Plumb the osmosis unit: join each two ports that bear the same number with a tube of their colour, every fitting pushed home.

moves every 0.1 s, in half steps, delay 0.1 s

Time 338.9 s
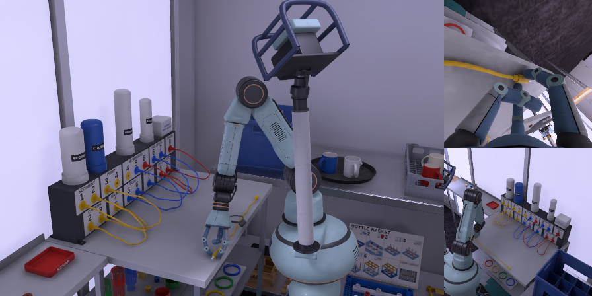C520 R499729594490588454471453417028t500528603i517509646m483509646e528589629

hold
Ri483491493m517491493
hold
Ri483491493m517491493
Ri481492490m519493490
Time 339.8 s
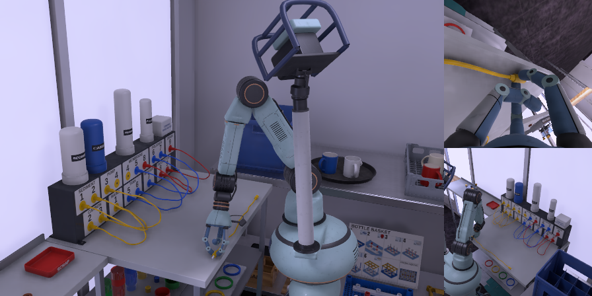C520 R499728593490588454471453417019t500528603i512503645m488502645e528589629

hold
hold
hold
Rt500500501i510506500m490506500
Ri510506499m490506499
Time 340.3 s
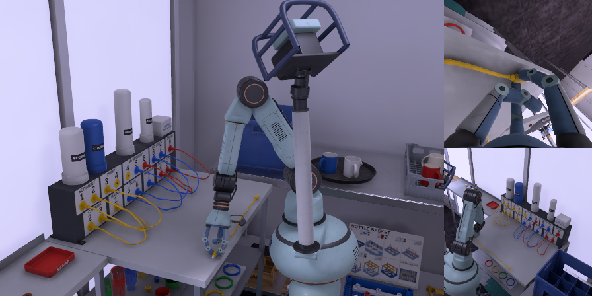C520 R499728594490588454471453417019t500528602i512503645m488502645e528589629

hold
Ri507505500m493505500
Ri500502502m500502502
Rt500500499i497501502m504501502
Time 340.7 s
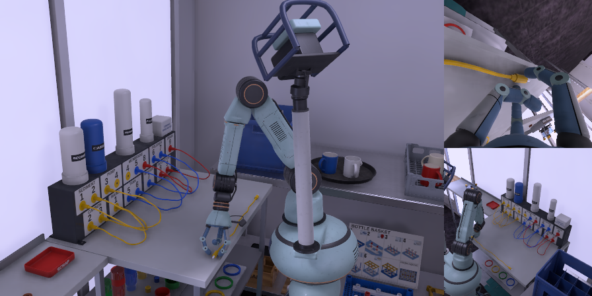C520 R499729594490588454471453417034t500528603i521509644m478509644e528589629

Ri495500502m505500502
hold
hold
Rm501500500
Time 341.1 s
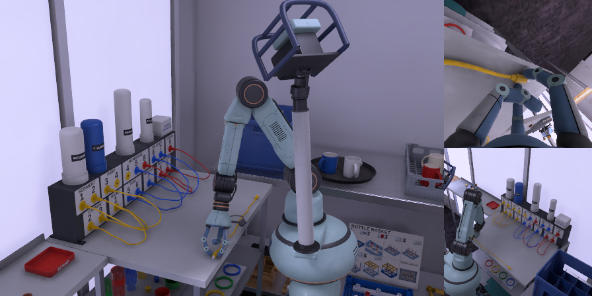C520 R499729594490588454471453417029t500528602i517510647m483509647e528589629

Rt500500501
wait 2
R503500504
R503502506
hold
R500500502
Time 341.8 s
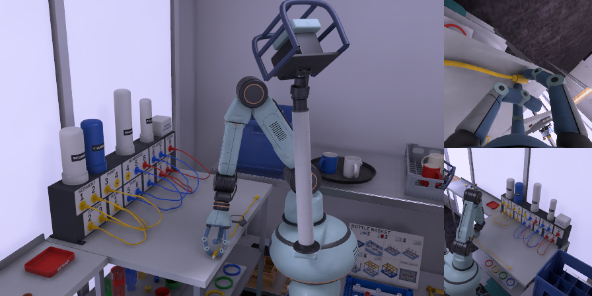C520 R500729594490588454471453417029t500528603i517510647m483509647e528589630

hold
hold
Ri492495500m508495500
Ri483490493m517490493
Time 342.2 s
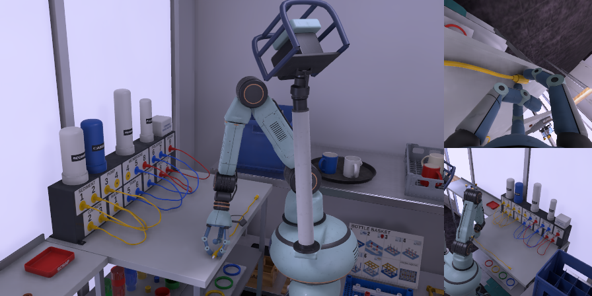C520 R500729594490588454471453417028t500528603i517510647m483510647e528589630

Ri483490492m518490492
Ri480489487m517490489
Ri479493487
Ri479495489m516494491
